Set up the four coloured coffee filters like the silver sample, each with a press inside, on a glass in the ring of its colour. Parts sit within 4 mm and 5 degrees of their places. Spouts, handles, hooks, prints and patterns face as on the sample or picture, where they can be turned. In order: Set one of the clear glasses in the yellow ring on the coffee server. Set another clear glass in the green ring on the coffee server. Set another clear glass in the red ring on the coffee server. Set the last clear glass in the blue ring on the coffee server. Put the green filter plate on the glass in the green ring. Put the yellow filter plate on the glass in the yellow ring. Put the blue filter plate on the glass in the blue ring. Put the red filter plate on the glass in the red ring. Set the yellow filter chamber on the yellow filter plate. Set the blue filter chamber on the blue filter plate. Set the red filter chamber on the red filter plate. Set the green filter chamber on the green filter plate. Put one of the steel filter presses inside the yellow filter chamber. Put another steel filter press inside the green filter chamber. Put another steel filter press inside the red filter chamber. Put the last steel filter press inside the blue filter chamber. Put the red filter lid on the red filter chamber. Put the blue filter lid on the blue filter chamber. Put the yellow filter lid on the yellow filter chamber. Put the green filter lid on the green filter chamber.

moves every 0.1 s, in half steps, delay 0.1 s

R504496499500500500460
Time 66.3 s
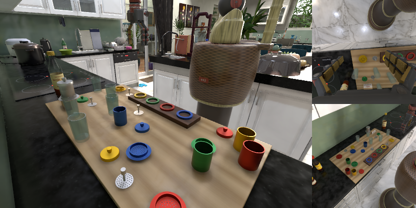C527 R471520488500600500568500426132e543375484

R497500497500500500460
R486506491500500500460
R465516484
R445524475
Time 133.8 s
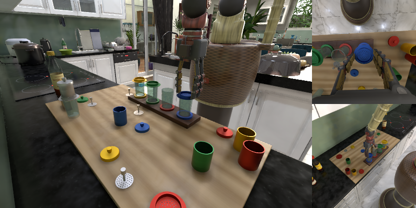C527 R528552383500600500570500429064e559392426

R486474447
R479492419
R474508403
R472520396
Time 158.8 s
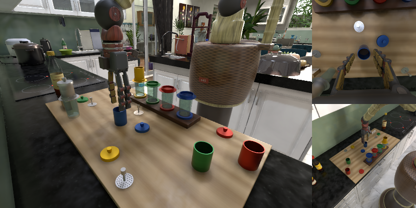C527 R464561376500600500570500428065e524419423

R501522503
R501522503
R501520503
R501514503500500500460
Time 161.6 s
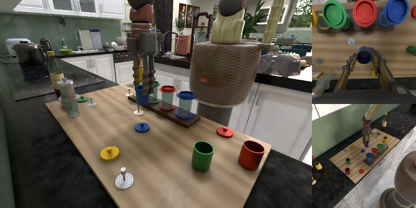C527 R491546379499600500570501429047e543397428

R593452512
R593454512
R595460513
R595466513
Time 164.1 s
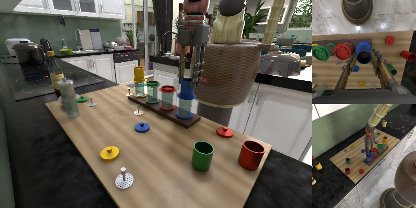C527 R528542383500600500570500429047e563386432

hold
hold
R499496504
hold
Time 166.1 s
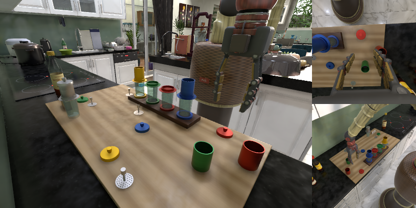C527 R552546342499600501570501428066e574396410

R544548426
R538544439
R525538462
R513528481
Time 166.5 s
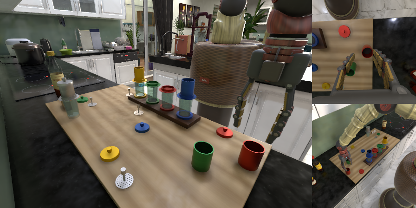C527 R561557327499600501570501428066e578409397

R504518495
R500510500
hold
hold
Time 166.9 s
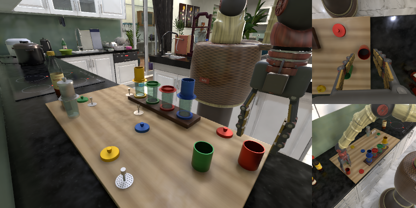C527 R562561325500600500570501428066e578413394

hold
R499506504
R499516504
R499522504
R501522503
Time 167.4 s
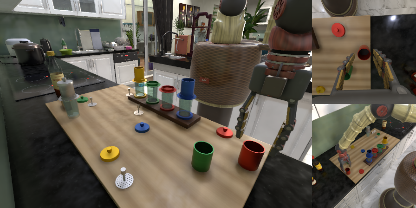C527 R562563325500600500570500428066e578415393

R501520503
R501516503500500500460
R499508504500500500460
R499502504498500499460
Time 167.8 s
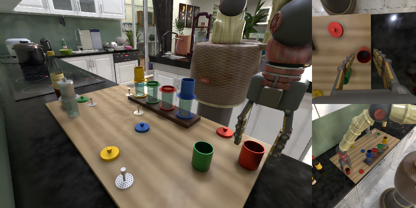C527 R562568325500600501570501428066e578419391

hold
R501496503500500500460
R501496503500500500460
R501496503500500500490
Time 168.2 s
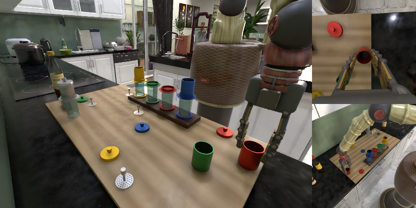C527 R562569325500600500570500428048e577419391

R501496504500500500490
R499496502500500500490
Re498504489
hold
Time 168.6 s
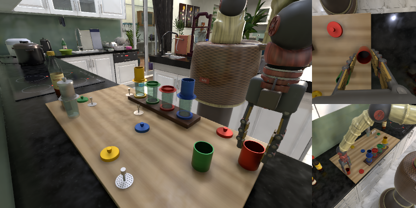C527 R562569325500600500570500428048e577419391

hold
R500484506
R496466507
R482444509
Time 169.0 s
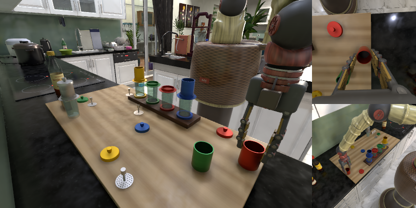C527 R562568325500600500570500428047e577418391

R466432512
R443430519
R425436528
R415444533
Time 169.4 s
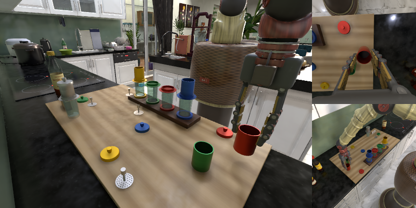C527 R555556327500600500570500428047e574409397

R413454540
R414462549
R418468557
R421470564
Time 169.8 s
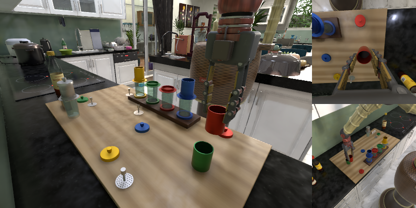C527 R536546335501600500570500428047e565403405

R427470572
R435470579
R445472587
R456472593
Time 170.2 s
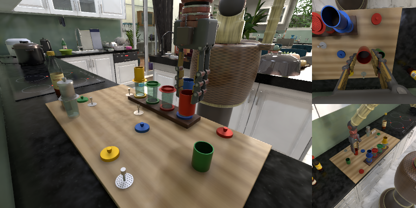C527 R519540350500600500570500428047e558397415

R465472598
R474474601
R482476604
R492482605
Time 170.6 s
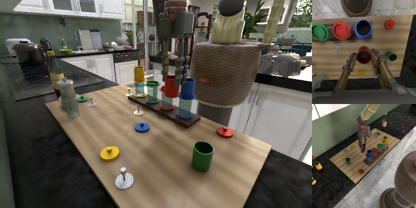C527 R511535371500600500570500428047e556389428

R499488603
R504498594
R507508580
R507518555
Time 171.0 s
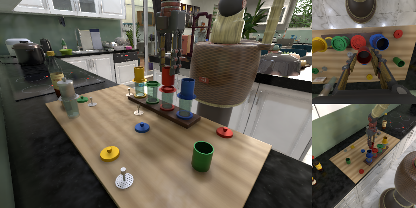C527 R510533392500600500570500428047e557382440

R505520529
R502516511
R501510504
R501502504
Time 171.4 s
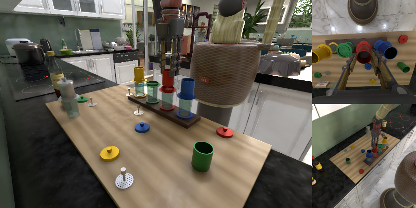C527 R511537400500600500570500428047e556383442

hold
hold
hold
hold
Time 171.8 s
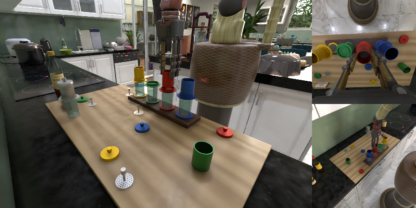C527 R511538400500600501570500428047e556383442

hold
hold
R501504503
R501512503
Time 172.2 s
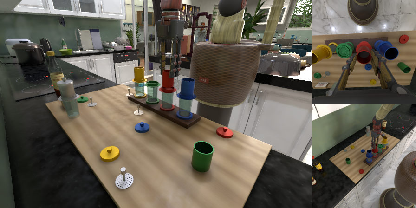C527 R511538400500600501570500428047e556383442

R501516503
R499514502
R501508504
R501504504
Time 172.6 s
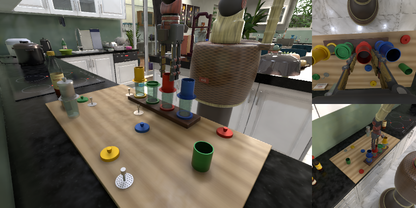C527 R511542400500600501570500428047e554385440

hold
hold
R501498504500500500512
hold
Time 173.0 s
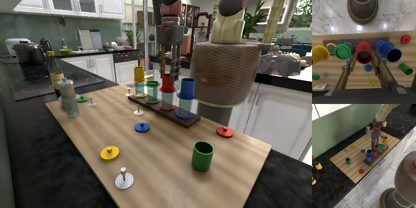C527 R511542400500600500570500428047e554386440

R501498503
hold
hold
hold
hold
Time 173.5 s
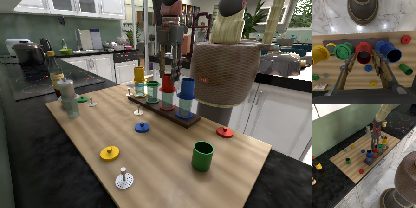C527 R512542400500600500570500428059e554386440

hold
R501482504
R499466502500500500506
R503452492
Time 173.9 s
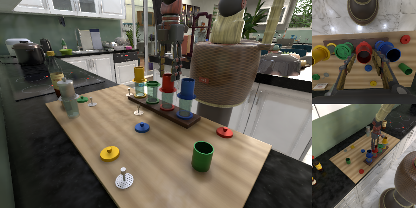C527 R511540400500600500570500428060e555385440

R508448477
R513458449
R517478424
R521502406
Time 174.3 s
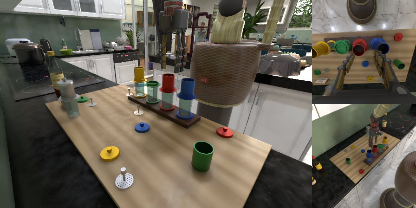C527 R514531392500600501570501428066e559381441

R523518400498500499500
R524528403
R526530405
R525534407
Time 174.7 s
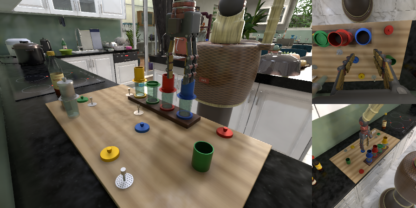C527 R518536370500600501570501428066e559387429

R523538406
R523542406
R523542406
R521542406
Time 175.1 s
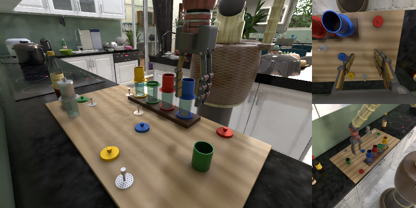C527 R523545348500600501570501428066e559398414

R521542408
R521542420
R517540432
R510534457
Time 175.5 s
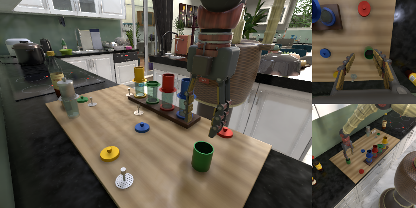C527 R528555329500600501570501428066e560412400

R506526477
R500516494
R499508502
hold
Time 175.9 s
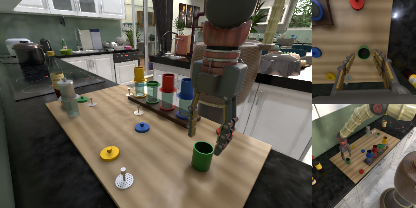C527 R529561323500600500570500428066e560419395

R499498502
hold
hold
R501496504
hold
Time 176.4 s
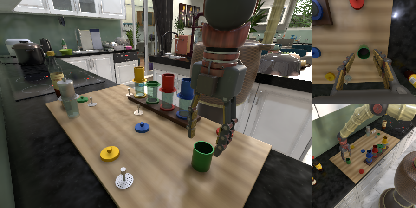C527 R529561323500600500570500428066e560420395

hold
hold
R501506503
R501516503
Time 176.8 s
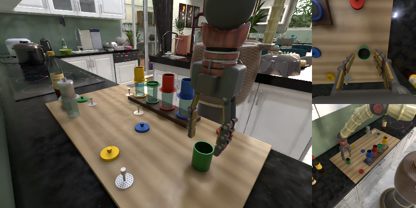C527 R529561323500600500570500428066e560420395

R501522504
R499522504
R501520504
R501514503500500500460
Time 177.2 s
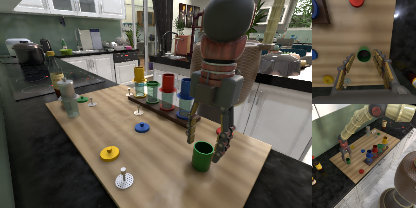C527 R529567324500600500570500428066e559423393

R501506503500500500460
R501504504500500500460
hold
R499498504500500500460
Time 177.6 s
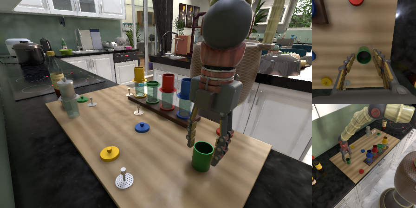C527 R529569324500600500570500428059e559425392

R499494502500500500460
R501496503500500500460
R501496503498500499490
R501496503498500499490
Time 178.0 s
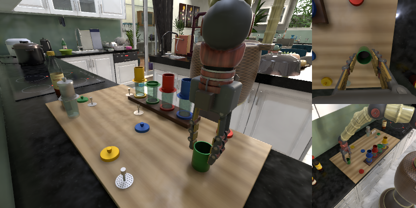C527 R529569324500600501570500428048e559425392

R499496504500500500490
hold
hold
R496484507
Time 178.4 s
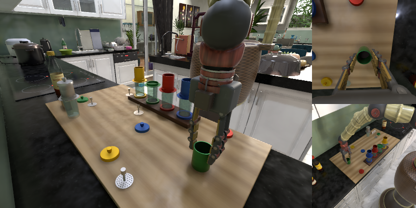C527 R529569324500600500570500428047e559425392

R488470517
R469460536
R451458557
R438456572500500500500
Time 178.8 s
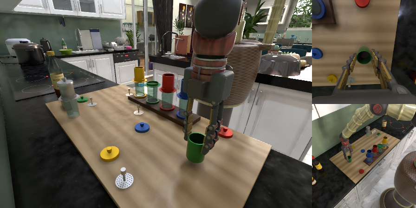C527 R524564329500600500570500428047e558421396

R435454581
R439454587
R443454586
R448454590
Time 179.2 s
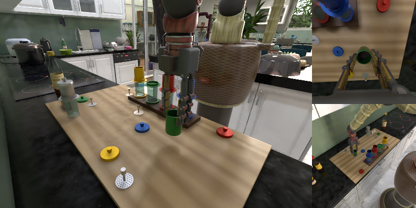C527 R510554346500600499570499428047e551410407

R453452594
R459452598
R462452599
R468454601
